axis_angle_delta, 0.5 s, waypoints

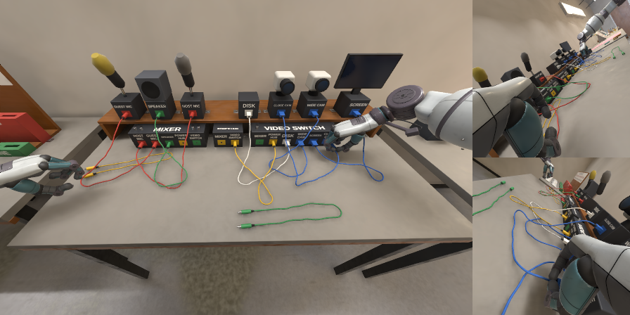R 733 -405 34, 7 6 -100, 16 98 7, 0, tips 24 46 134, 28 66 136, 9 54 86. L 550 511 67, 32 -39 -86, -54 68 -50, 9, tips 24 -37 133, 26 -79 135, 9 -54 93. Base. Head 0 45. Camera 247 0 479, 71 0 -71, 0 -100 0

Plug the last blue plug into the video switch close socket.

right position: 0.3 0.1 0.0; rotation: -0.43 -0.89 0.18 0.4; thumb: 0.0 0.4 -0.2; index: 0.0 -0.3 -0.1; middle: 0.0 0.0 -0.1
left position: 0.0 0.0 0.0; rotation: -0.86 -0.48 -0.17 0.1; gripper: 0.9; thumb: 0.0 0.0 0.0; index: 0.0 -0.1 0.0; middle: 0.0 0.0 0.0
base: 0.0 0.0 0.0
